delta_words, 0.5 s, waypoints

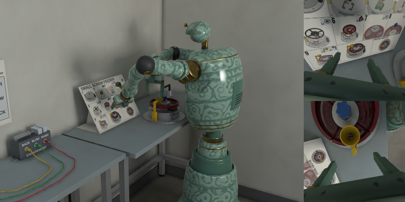R 17 594 2111, 0 100 1, 85 0 -53, 95. L -202 643 1998, -38 68 63, 86 1 51, 70. Base. Camera 784, 0 29 96, 100 0 0

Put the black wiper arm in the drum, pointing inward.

R up 104 near 1 L up 104 near 1 tipaway 0 B500500500
